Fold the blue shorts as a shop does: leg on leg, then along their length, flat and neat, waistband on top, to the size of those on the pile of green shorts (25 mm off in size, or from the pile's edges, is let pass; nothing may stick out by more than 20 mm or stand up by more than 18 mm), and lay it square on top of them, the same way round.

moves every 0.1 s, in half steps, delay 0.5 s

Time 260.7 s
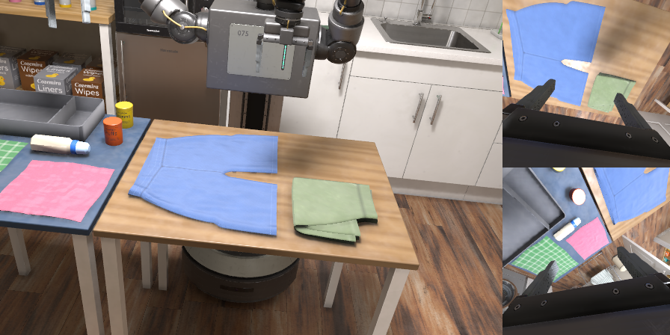C532 R387593565513589457588470464110e379557653 L532603535500600500600500494110e579520588

R551574469492468485500e469590466
R566570461490462487500e475586445
R579562458491458491500e479578430
R589552456489456493500e484564423
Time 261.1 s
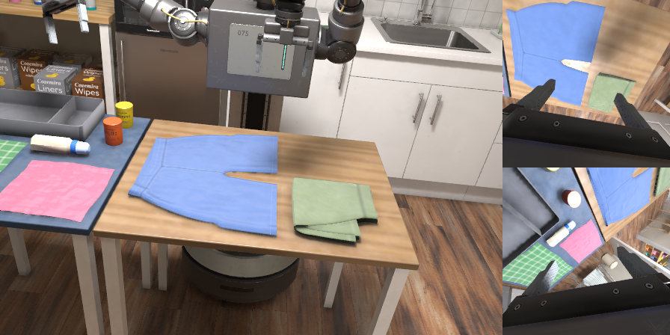C532 R387605566529582451585455474110e370577655 L532602535500600500600500494110e579520588

R599542457487452496500e493554414
R604528461486452500500e498536407 Le500500498
R608522464486452504500e506524404
R607514470487450508500e512504402
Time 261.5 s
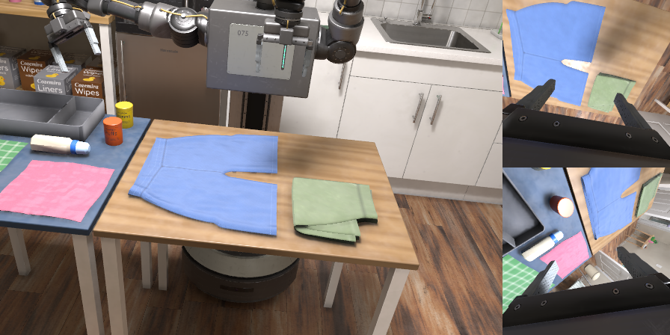C532 R398620559549575455583445499110e364595645 L532602535500600500600500494110e579520588

R602514479487450512500e516492403
R597510486486450516500e522476406
R590508491486452518500e527464412
R580508498486452520500e534452417
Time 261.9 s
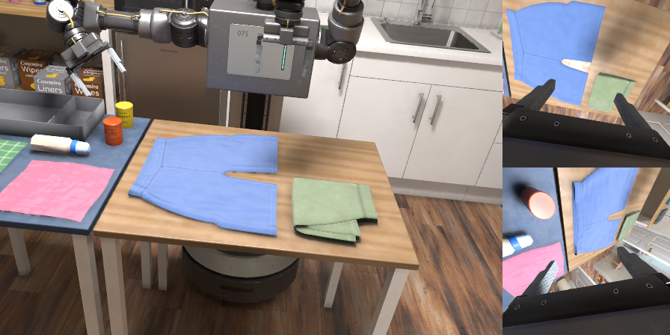C532 R419628550563571468577445532110e364604626 L532602535500600500600500494110e579520587

R569510503487454524500e533444427
R555510505487458526500e536438437
R543510509487460526500e540434447
R530510510489464528500e541430457
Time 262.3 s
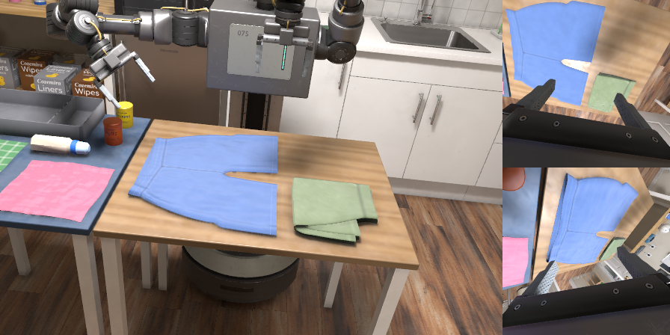C532 R440631546565575485564456563110e368600606 L532603535500600500600500494110e579520588

R520508512491466527500e542426464
R509506511491470527500e545426472
R501504508491472527500e542428481
R493504507493476527500e541432487
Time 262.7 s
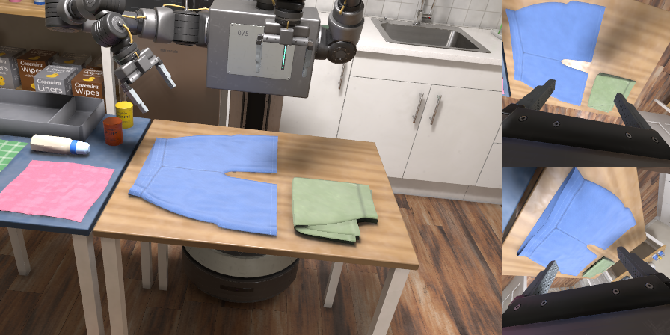C532 R454633546554584497546473585110e376587592 L532603535500600500600500494110e579520588

R487500506493480527500e539436493
R483498506495482525500e536440499
R481496506497484523500e534446502
R480496505497488521500e531448506
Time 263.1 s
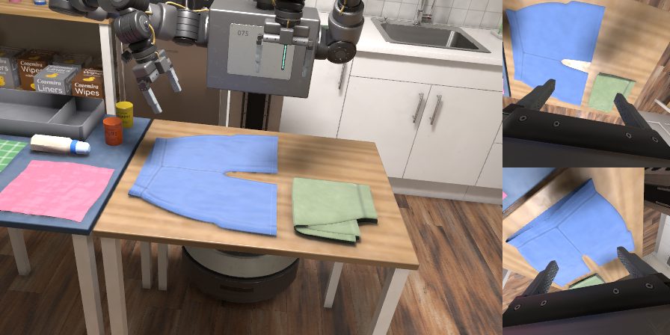C532 R457635548536593502528487595110e385572586 L532602535500600500600500494110e579520587

R480496503496490519500e527456507
R480494503496492515500e523462509
R482494504498494512500e519470508
R486494504499494510500e517476506
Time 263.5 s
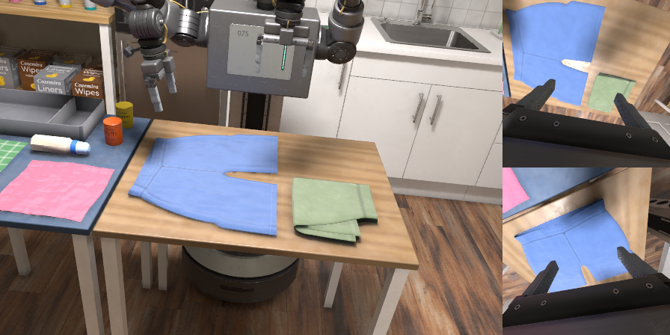C532 R454635550517598502515495599110e393559585 L532603535500600500600500494110e579520588

R490496501499496508500e515482504
R494496501
R496498501500500502500
R498500500
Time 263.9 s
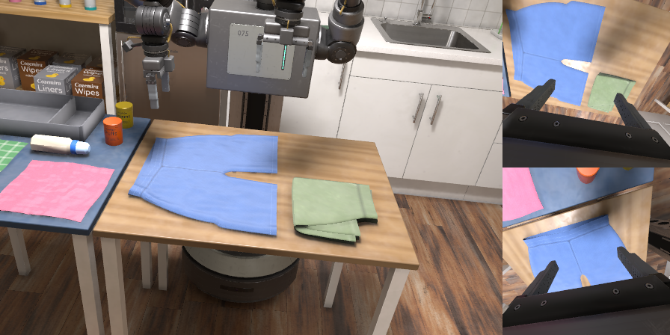C532 R450634550505600500509499600110e397551587 L532602535500600500600500494110e579520587

hold
hold
hold
hold
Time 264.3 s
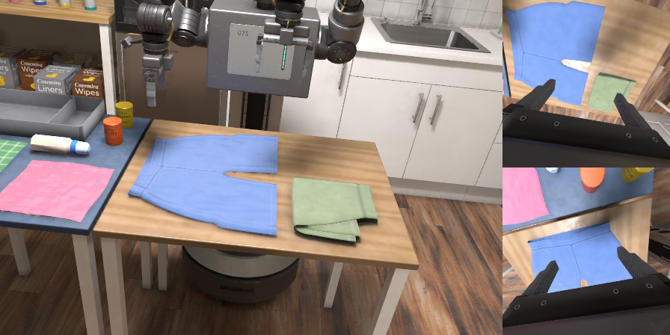C532 R448633551501600500506500600110e399549588 L532603535500600500600500494110e579520587

hold
Re499492494 Le499490496
R500502500e499488490 L500502500e501484492
Re498486488 Le500480488
Re498488486 Le502480486
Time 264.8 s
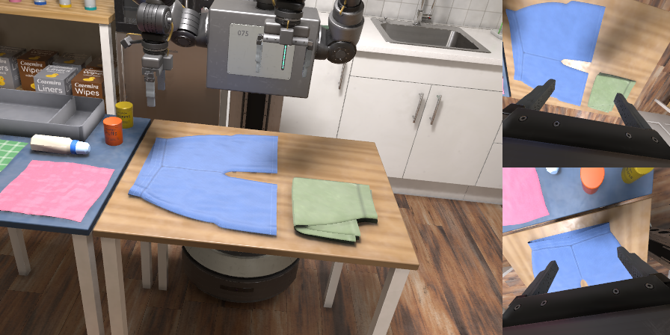C532 R448633551500600500507500600110e399549588 L532602535500600500600500494110e579520587

Re498484484 Le502474484
Re498482482 Le500472482
Re497482480 Le499470480
Re497482478 Le499470478
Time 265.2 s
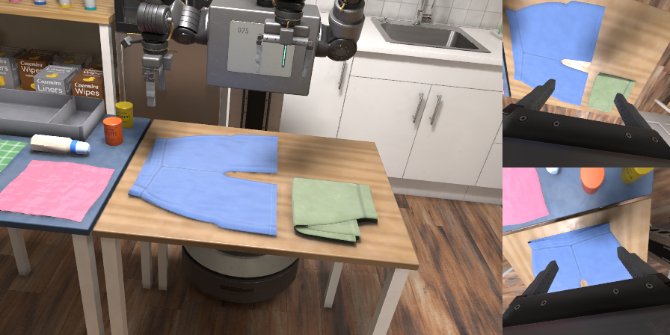C532 R448633551500600500506500600110e399547586 L532603535500600500600500494110e579517586

Re499482478 Le497470478
Re499482480 Le497470478
Re499482480 Le495470478
Re499482480 Le495470478
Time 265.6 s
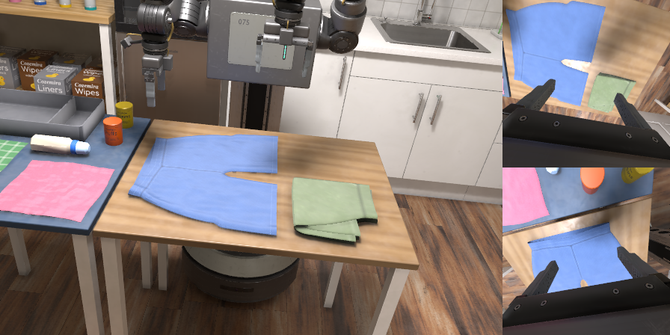C532 R448633551500600500507500600110e399543583 L532603535500600500600500494110e579511582

Re501482480 Le495472478
Re501484480 Le493474479
Re502486482 Le494476481
R500498502e500488484 Le494478483
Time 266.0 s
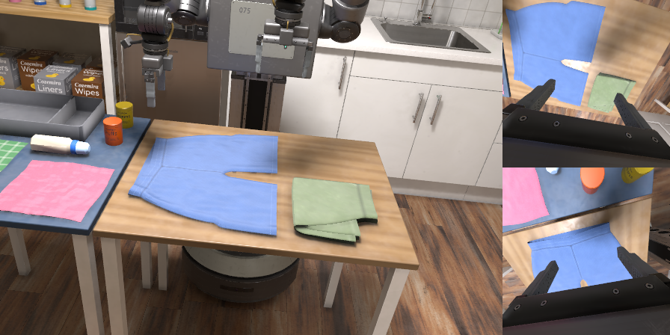C532 R448633551500600500507500600110e398539578 L532603535500600500600500494110e578505578

Re500490486 L500498500e496482484
R500498500e501490490 Le497486488
Re501492492 Le497488492
hold
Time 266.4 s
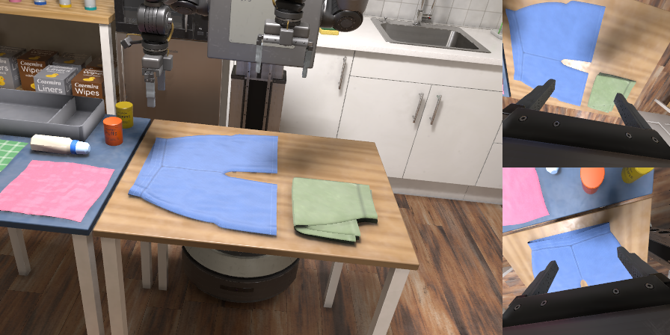C532 R448633551500600500507500600110e398536574 L532603535500600500600500494110e577500573

hold
hold
hold
hold
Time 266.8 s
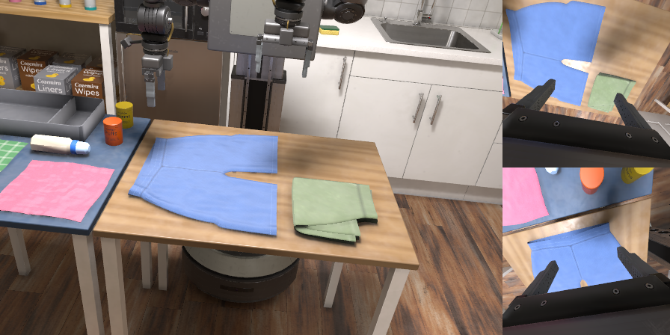C532 R448633551500600500507500600110e399534572 L532603535500600500600500494110e576496570

L500500502
R500502502 L501504506500494500500
R501506504500500500497e495514495 L502512512500490500497e510506487
R501508506e495516493 L502516514500488500500e514510480
R501510504e497512494 L502518514500488500494e514512480
R501512506500500500495 L502518518500486500500e512514482
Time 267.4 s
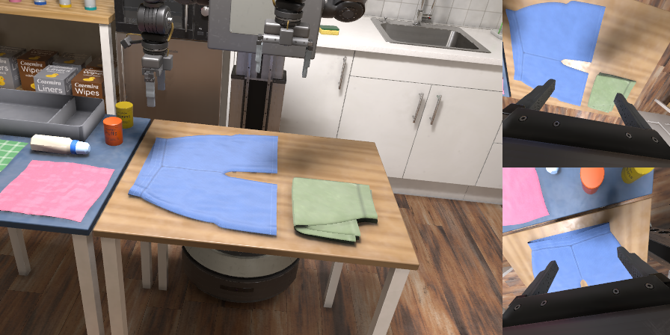C532 R448633551500600500507500600110e399534572 L532603535500600500600500494110e576496570

R501510506500500500495 L500520518500484500500e512514482
R501510508 L501522522500482500500e513520476
R501514508500500500497 L501526522500480500495e515524472
R501516508 L503528524500478500500e509522477
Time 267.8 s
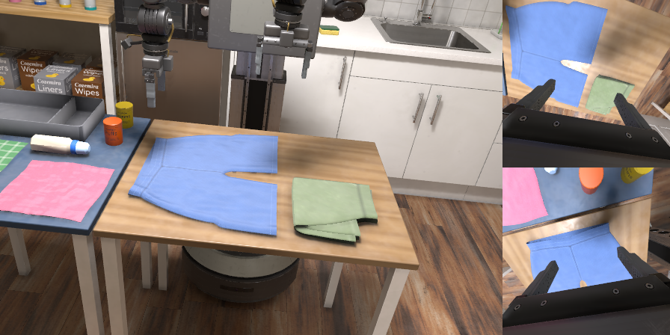C532 R448635552500600500507500600107e398536571 L532605537500600500600500501104e578498567

R501518508500500500497 L503530526500476500496e500516482
R499518510 L502534528500476500500e494514485
R500520512500500500496e495526495 L502538532500474500496
R500520512e495528495 L502540534500472500500
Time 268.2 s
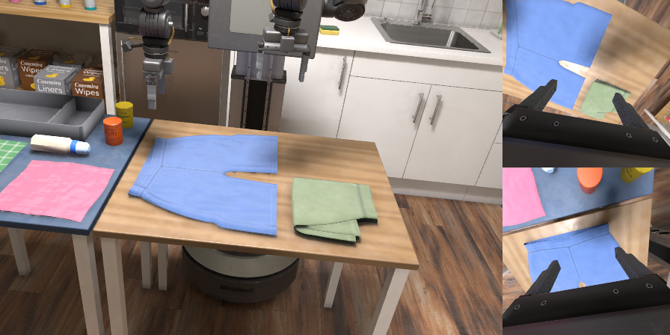C532 R448637553500600500506500600099e398538570 L532610541500600500599500513099e581502562

R500522512500500500495 L502540534500468500495
R502522512 L503542536500468500500
R502524512500500500496 L503546538500468500495
R502526514 L503550540500466500500
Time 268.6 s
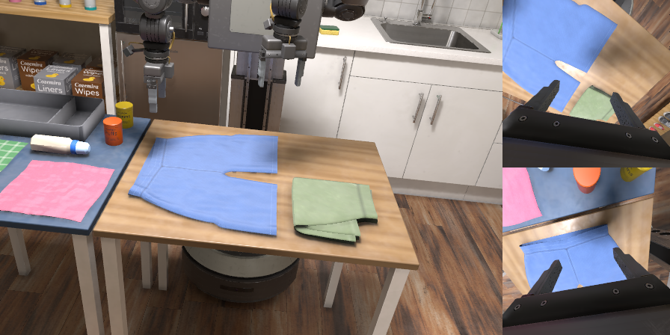C532 R448641555500600500506500600092e397541569 L533617546500600500595500530091e580506559

R500526514500500500496 L501550540500464502496
R500526514 L501550540500464500500e465532482
R500526512500500500495 L503550540500464500495e462532485
R500526514 L503548538500466500500e467542480
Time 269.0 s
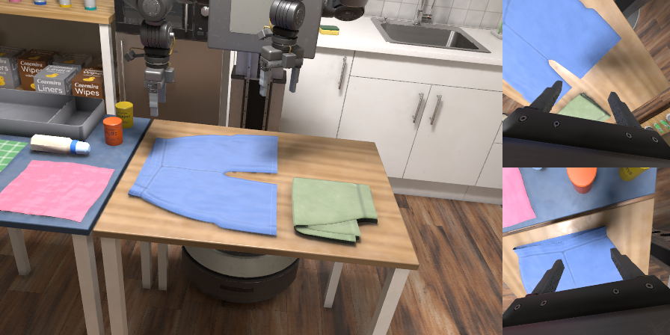C532 R448646557500600500506500600083e397546567 L533626554500600500586500551081e576511555

R502524514498500500496e499530494 L503548538500466500497e478558469
R502524514 L503548538500468500500e476560471
R501522510500500500497 L503546536500468500497e476560473
R499522510 L502544534500470500500e479564474
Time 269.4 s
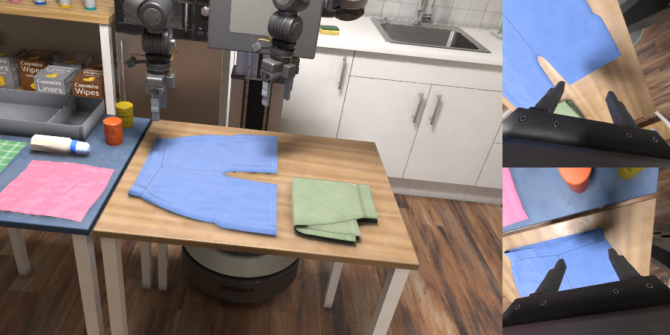C532 R448651560500600500506500600074e397551566 L534636562500600500570500571072e569518551

R500520512500500500497 L502540532500472500497e483566476
R502520512 L504538530500474500500e480558482
R501516510500500500497 L504536528500476500500e480556486
R501516508 L503534524500478500500e486560486
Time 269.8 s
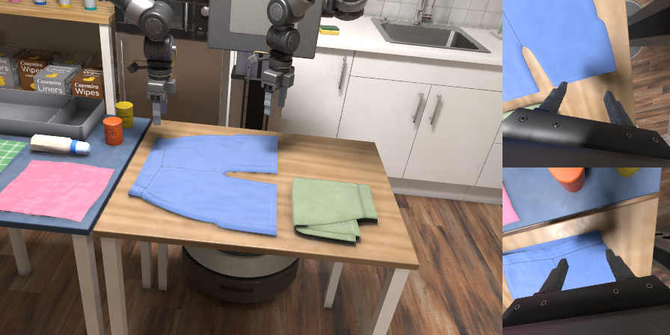C532 R448657563500600500506500600067e396556565 L534646570500600500551500586066e564530545

R501514506e496524501 L501530522500480500496e494566485
R501514506e496524501 L501528520500482500500e496562486
R501512506500500500497e498518500 L501526520500484500500e495558491
R501510506 L502522516500486500500e490540497
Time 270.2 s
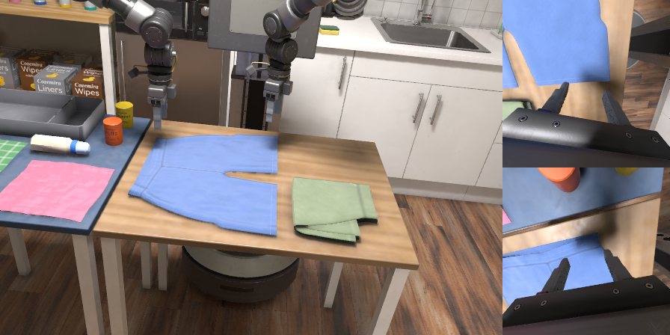C532 R448661565500600500506500600061e397560564 L535655576500600500532500595063e560543541

R501510506 L502520516498486500497e484528500
R499510506 L502520516498486500500e486530500
R499508506 L502518514500488500500e494534499
L501510508e500522498
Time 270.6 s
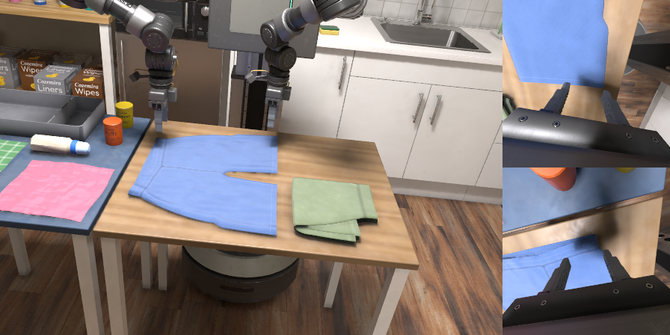C532 R448664566500600500507500600058e396564564 L535661581500600500518500598059e559556538

R502502500500500500497
R502500500500500500497 L500500500
hold
hold
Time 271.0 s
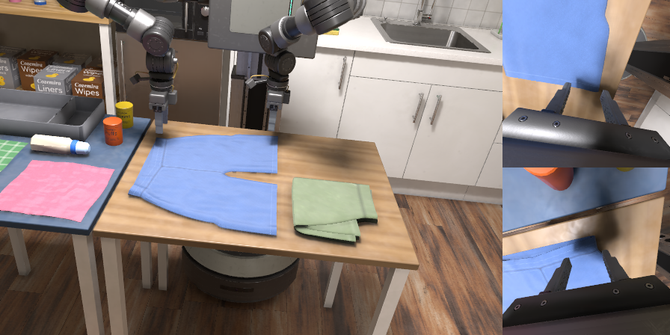C532 R448666568500600500507500600058e396566564 L535666584500600500508500600056e556563538

hold
R498504500 L500504502e504510498
R498508502 L501508504500500500497e504522498
R499512504 L501512506e500528498
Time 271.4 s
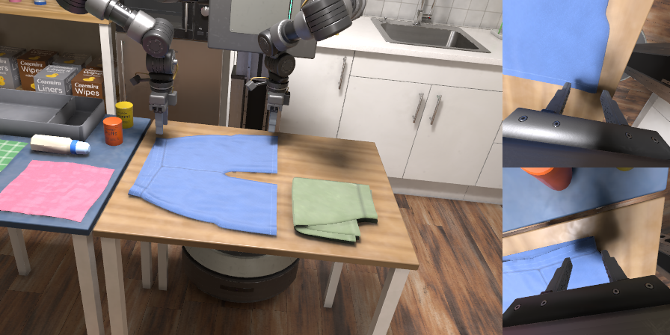C532 R449667568500600500507500600055e396566564 L535667585500600500507500600056e556564538

R499514504500500500497 L499514506e494522501
R496518502e498508500 L499518506e494526501
R496524502500500500495e495530505 L499522508e500534500
R498524502e491536507 L501524506e502536500
R498526502 L501526506
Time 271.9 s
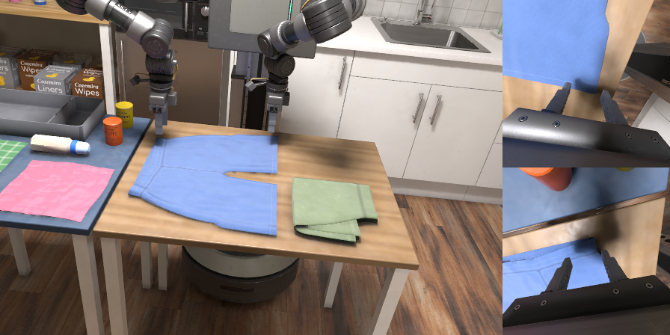C532 R448668568500600500507500600055e396568564 L535668585500600500507500600056e557568538

R498524502 L501526504500500500497
R500524500 L500524502
R502520500 L500522500e506530503
R502516500 L500518500e510530501
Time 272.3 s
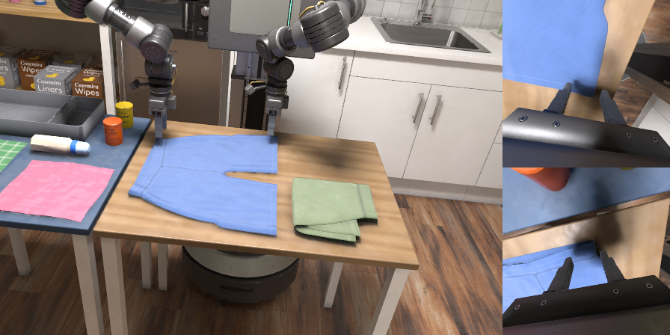C532 R448672569500600500506500600050e395573565 L535672587500600500507500600053e556574538

R500514500 L500514500e514532500
R500512500 L500510500e514528500
hold
L500502500
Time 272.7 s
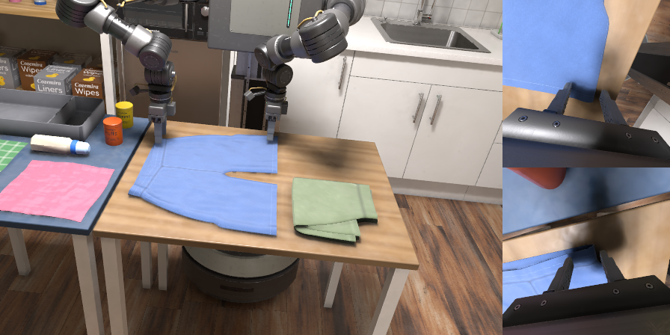C532 R447677569500600500506500600050e395577565 L535677587500600500507500600050e557580538

hold
hold
R500502498500500500495 L500502498500500500495
R499502496500500500490 L499502496500500500490
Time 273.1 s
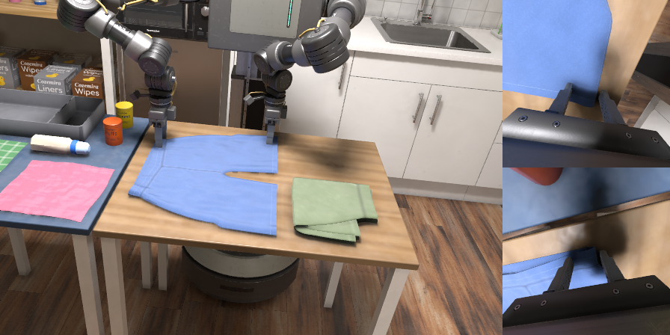C532 R448680569500600500506500600050e395579565 L535680587500600500507500600050e559585538

R499502496 L499502496
R499502494502500500486 L499502496500500500494
R499502496 L499502494
R499502494500500500494 L501502494500498500495
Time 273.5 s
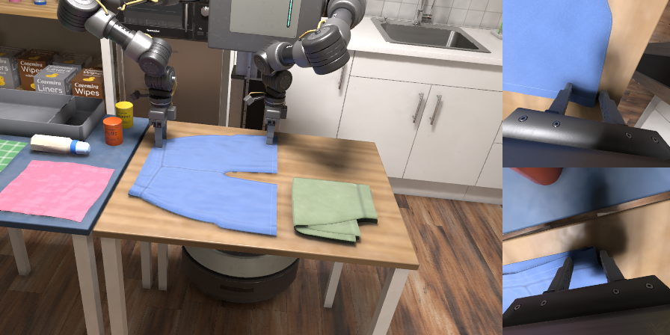C532 R448680569500600499506501600050e395579565 L535680587500600500507500600046e559585538

R499502494 L501502494
R499502494500500500495 L501502494502500500495
R499502494 L499502494
R499502494502500502495 L499502494500500500495
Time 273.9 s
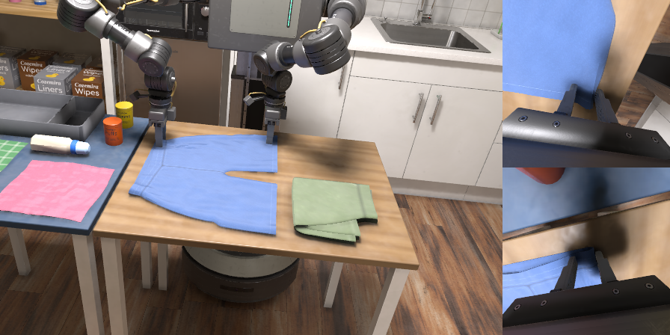C532 R448680568500600500506500600035e395579565 L535680586500600499507501600034e560585538

R499502494 L499502494
R499502494500500500495 L501502494500500500495
R499502494 L501502494
R497502494500500500494 L499502494502500500494
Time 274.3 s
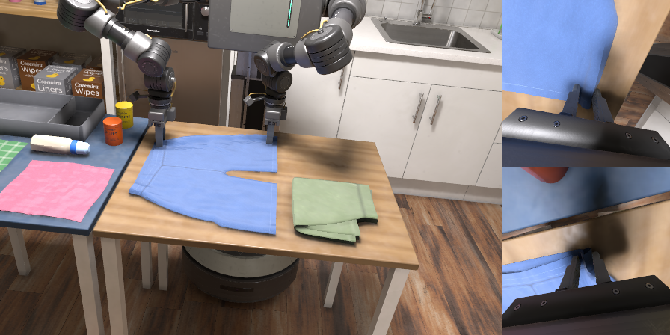C532 R447680567500600499506501600024e395579565 L535680585500600500507500600024e561585537

R499502492 L499502492
R499502492500500500495 L501502492
R499502492 L501502492
hold
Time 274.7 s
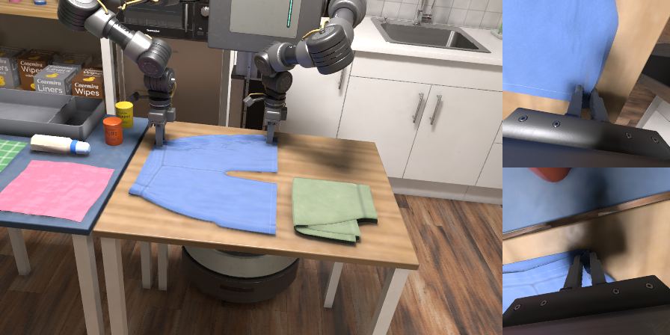C532 R447680566500600500506500600015e395578565 L535680584500600500507501600015e562585537

hold
hold
hold
hold
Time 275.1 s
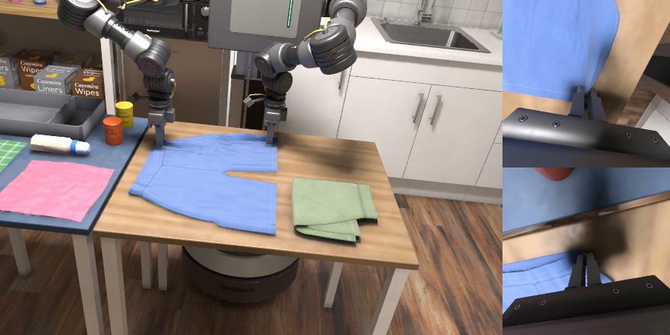C532 R447680565500600500506500600005e395578565 L535680583500600500507500600009e564584536

hold
R498496498 L499492496
R498492496502500502500 L501480494
R499488496 L501472494502500500500
R500484498502500500500 L499470496
R500482500504500499500 L499464494504500499500
R500480498 L501458492
R499478496504500499500 L500452486506500499500
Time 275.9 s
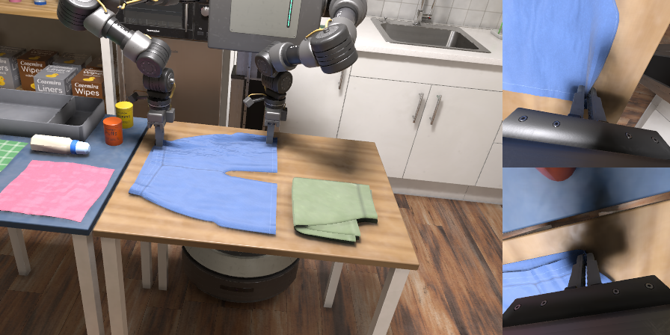C532 R447679564500600500506500600005e395577565 L535678582500600500507500600009e564582536

R501476494506500499500 L500448484506500499500
R501474492510502501500 L499442478508500499500
R501472490510500501500 L496440472510500499500
R500470488510500499500 L496436466512500498500
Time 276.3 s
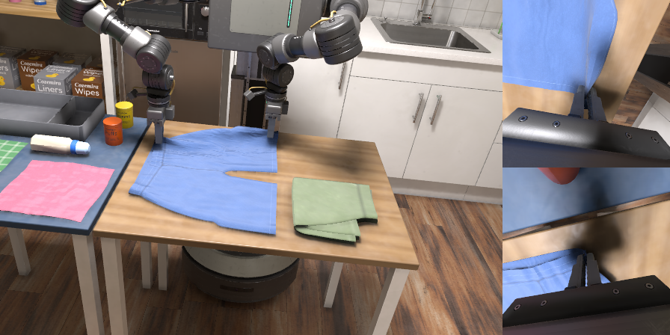C532 R447675564500600502506498600005e395575565 L535670581500600503507497600009e566575535

R500472488512500498500e507468495 L497434462512500498500
R500474486512500500500e507474493 L497436458512500500500
R500474486512500500500e511478493 L496442456512500500500
R500476484514500500500 L496450454512500498500
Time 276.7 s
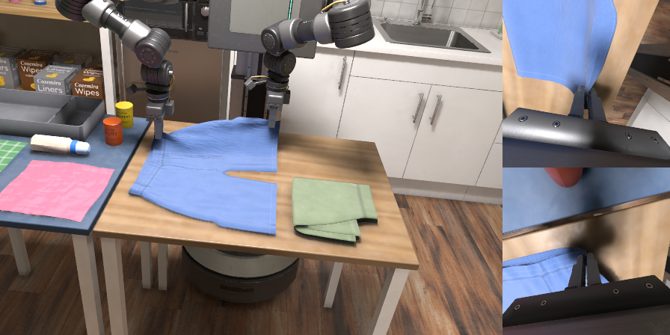C532 R447670562500600508506492599005e396570564 L534659576501600508507492599009e574563533

R500480484514500498500 L496456452512500498500
R500484484512500498500 L496462454512498498500e523470505
R500484486510500499500 L496466456512500498500
R500484486510500501500 L497472460510500499500
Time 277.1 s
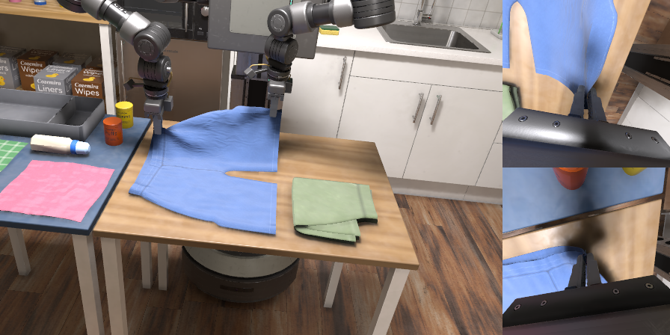C532 R447664559501599516506484598005e397565563 L534645568501599517507483598009e585553534

R498486488510500501500 L499476464510500499500
R500488488508500499500 L500480466508500499500
R500490488508500499500 L498484468506500501500
R499492490508500499500 L497488474506500499500
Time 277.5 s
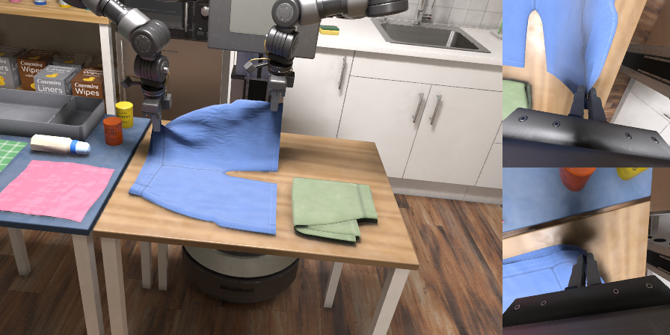C532 R447660556502597525506475597005e399562561 L533637558502597526506474596008e589546535

R499492492 L499488476506500499500
R499496494502500500500
R500498498
L500500500
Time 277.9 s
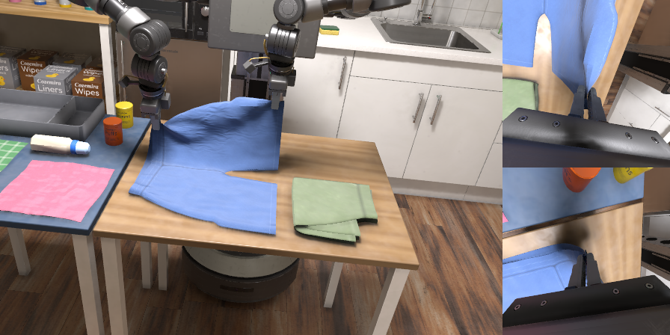C532 R447658553502595531506469595005e402560560 L532633551502595532506468595008e589544536

hold
hold
hold
hold
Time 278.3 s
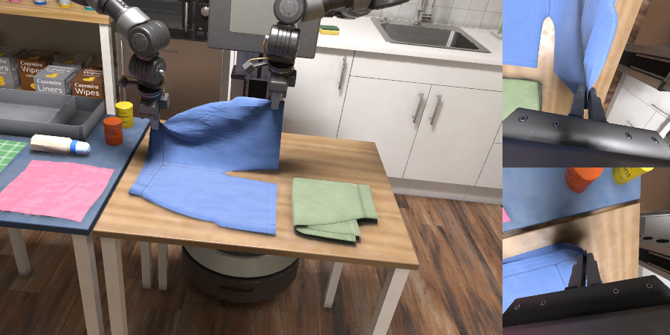C532 R447657552502594534506466594005e403560559 L532631548502594534506466594008e588544536

hold
hold
hold
hold
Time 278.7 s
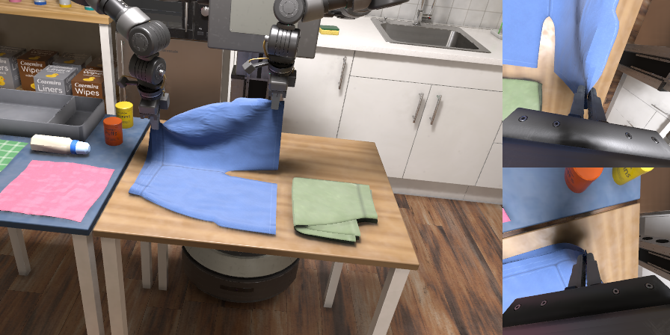C532 R447657552502594534506466594005e403560559 L532631547502594534506466594008e588544536

hold
hold
hold
hold
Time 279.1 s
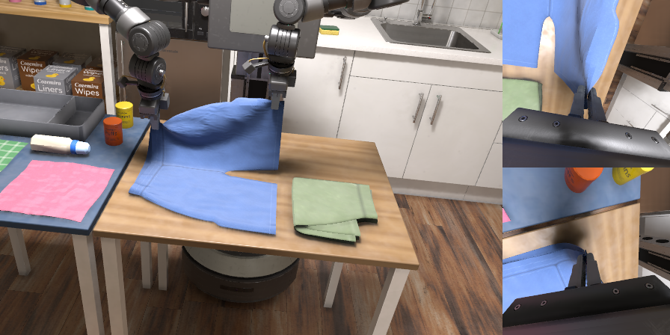C532 R447657552502594534506466594005e403560559 L532631547502594534506466594008e588543536

hold
B501500500
B506500500
B510500500
B510500500
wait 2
B501500500
B503500500
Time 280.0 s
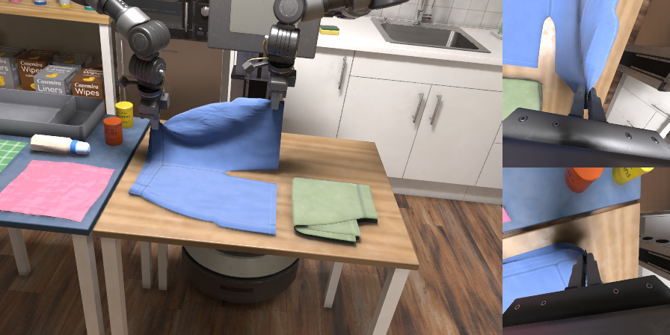C532 R447657551502594533506467594005e402560557 L532631546502594534506466594008e588543534

B504500500
B504500500
B505500500
B507500500
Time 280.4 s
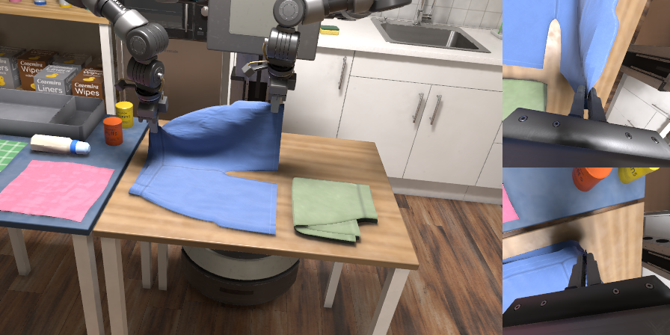C532 R447657548502594534506466594005e402560555 L532631544502594534506466594008e588544532

B507500500
B508500500
B508500500
B509500500
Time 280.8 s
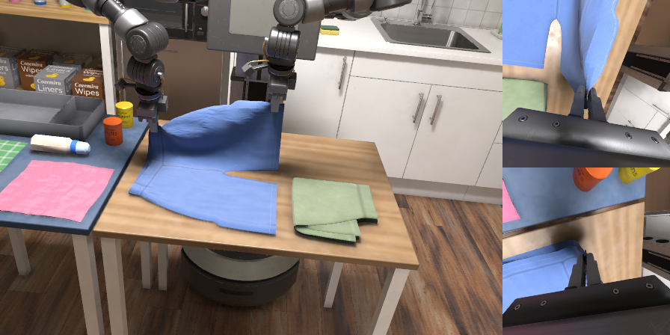C532 R447657546502594534506466594005e402560554 L532631542502594534506466594008e588544531

B510500500
B510500500
B510500499
B511500499
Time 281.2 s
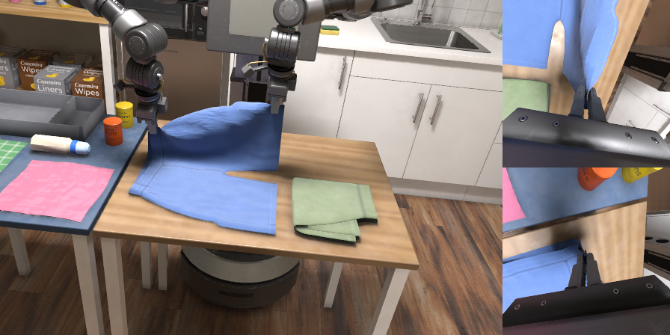C532 R447657544502594534506466594005e402560550 L531631539502594534506466594008e588544527

B511500500
B511500500
B511500500
B511500500
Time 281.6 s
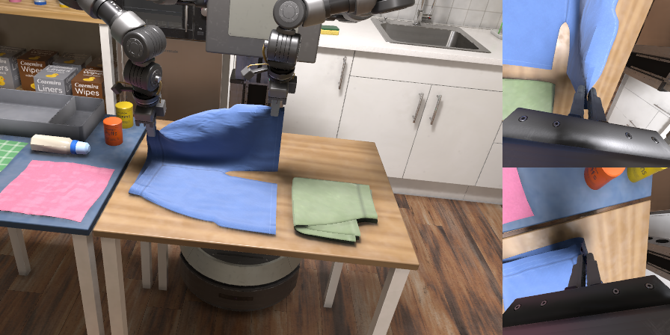C532 R446657539502594534506466594005e402560546 L531631535502594534506466594008e587544523

B511500500
B511500500
B510500500
B510500500
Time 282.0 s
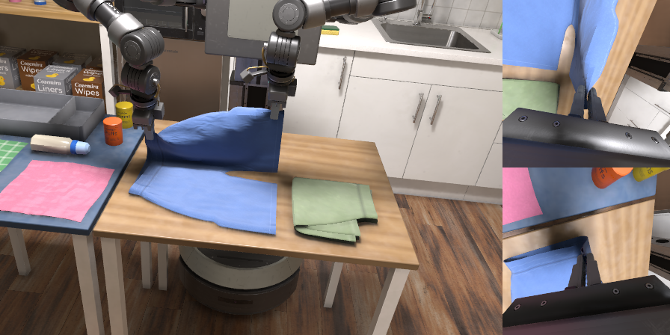C532 R446657535502594534506466594005e401560542 L531631530502594534506466594008e587544518

B510500500
B509500500
B508500500
B508500500
